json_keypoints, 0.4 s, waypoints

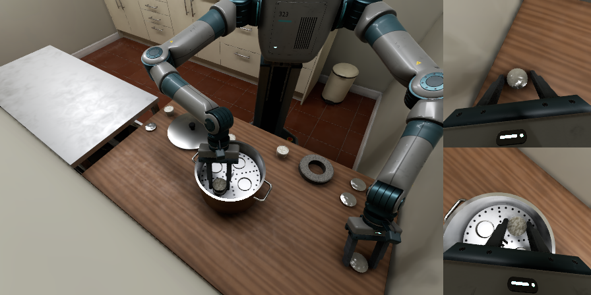R 730 -230 916, 34 3 -94, 8 -100 0, 51. L 891 256 818, 50 4 -86, 8 -100 0, 73. Base. Camera 1054 -147 1586, -59 -12 -80, -16 99 -4
{"right": {"points": [689.2, -233.4, 1028.9, 727.2, -194.6, 916.1, 733.0, -265.8, 916.2]}, "left": {"points": [831.1, 250.9, 921.8, 895.1, 209.1, 818.1, 887.6, 302.2, 818.0]}, "base": [0.0, 0.0, 0.000]}

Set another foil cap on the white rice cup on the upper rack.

{"right": {"points": [688.5, -234.3, 1036.1, 725.9, -189.6, 923.2, 732.7, -272.6, 923.3]}, "left": {"points": [830.6, 249.0, 929.1, 893.7, 216.7, 825.4, 887.7, 290.9, 825.4]}, "base": [-0.1, 0.1, 0.000]}
